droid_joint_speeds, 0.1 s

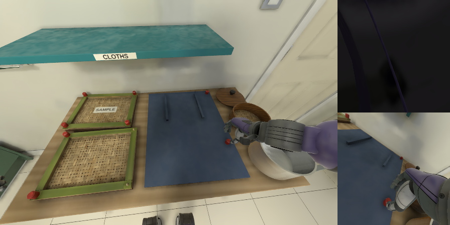R joints 60 88 -70 136 25 -53 76, 373 -302 65, 0 0 -100, 100 -7 0, 39, tips 15 20 124, 24 74 126, 7 74 125, -10 40 66. L joints -19 38 70 97 113 -100 -78, 200 484 138, 23 -26 -94, -62 71 -34, 92, tips 15 7 125, 21 -100 126, 4 -100 125, -12 -101 122. Torso joints 455. Base. Head -5 50. Camera 152 -7 516, 64 -6 -76, -9 -100 0

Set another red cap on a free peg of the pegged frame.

[-0.07, 0.01, -0.06, 0.01, -0.16, 0.04, 0.11, 0.59, 0.000, 0.000, 0.000, 0.000, 0.000, 0.000, 0.000, 0.000, 0.000, 0.000, 0.000, 0.000, 0.00, 0.00, 0.00, 0.01, 0.00, 0.00, 0.00, 0.04, 0.000, 0.000, 0.000, 0.000, 0.000, 0.000, 0.000, 0.000, 0.000, 0.000, 0.000, 0.000, 0.000, 0.000, 0.000, 0.00, 0.00, 0.00]
